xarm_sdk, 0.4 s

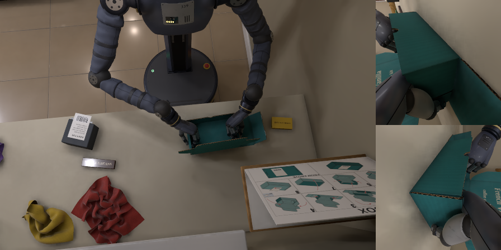R 570 1 24, 69 -1 -72, -1 100 -3, 5, tips 15 39 122, 21 58 124, 4 59 125, -12 59 122, -27 58 110. L 568 223 28, 80 17 -57, -11 98 14, 0, tips 14 -38 124, 25 -51 126, 7 -51 124, -10 -43 56, -22 -42 51. Base. Camera 801 -30 1279, -24 2 -97, 10 100 0
right.set_servo_cartesian([570.1, 0.8, 24.2, -177.3, 43.7, -177.4])
right.set_gripper_position(44)
right.move_thumb(14.5, 38.7, 122.4)
right.move_index(20.8, 58.2, 124.5)
right.move_middle(4.4, 59.0, 124.7)
right.move_ring(-12.3, 59.4, 121.6)
right.move_little(-27.2, 58.1, 109.7)
left.set_servo_cartesian([567.6, 222.6, 28.4, 166.3, 53.9, 175.1])
left.set_gripper_position(0)
left.move_thumb(14.2, -37.8, 123.8)
left.move_index(25.0, -51.4, 125.6)
left.move_middle(7.5, -50.8, 124.0)
left.move_ring(-10.1, -43.1, 56.0)
left.move_little(-21.9, -41.6, 50.8)
base.move(0.0, 0.0, 0.0)

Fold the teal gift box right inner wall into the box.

right.set_servo_cartesian([571.2, -0.7, 20.7, -177.6, 44.7, -177.4])
right.set_gripper_position(0)
right.move_thumb(16.7, 53.4, 116.7)
right.move_index(20.3, 50.0, 122.2)
right.move_middle(4.5, 55.7, 123.5)
right.move_ring(-12.3, 56.4, 120.6)
right.move_little(-28.2, 56.2, 108.7)
left.set_servo_cartesian([567.6, 223.9, 59.9, 166.2, 54.7, 175.0])
left.set_gripper_position(67)
left.move_thumb(14.1, -33.0, 124.0)
left.move_index(23.7, -57.1, 125.9)
left.move_middle(7.4, -56.5, 124.4)
left.move_ring(-10.6, -42.8, 55.4)
left.move_little(-21.5, -41.5, 50.8)
